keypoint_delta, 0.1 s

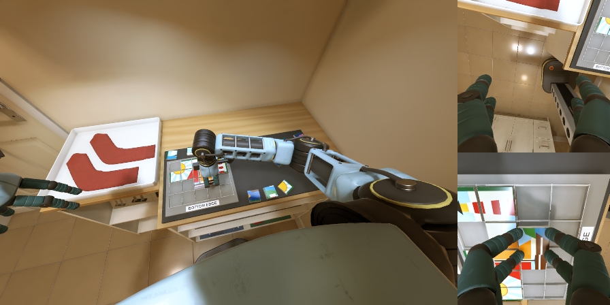R -71 573 277, 0 100 -1, 21 -1 -98, 29, tips 19 -22 130, 19 23 130, -19 23 130, -19 -22 130. L -420 349 93, 0 100 0, 93 0 37, 112, tips 19 66 131, 19 -66 131, -19 -66 131, -19 66 131. Base. Camera 631, 0 82 58, 100 0 0

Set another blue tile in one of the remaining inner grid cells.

R503506501503501487496501516t500506498i500489497m500489497r500511497 L500500500 B500500500
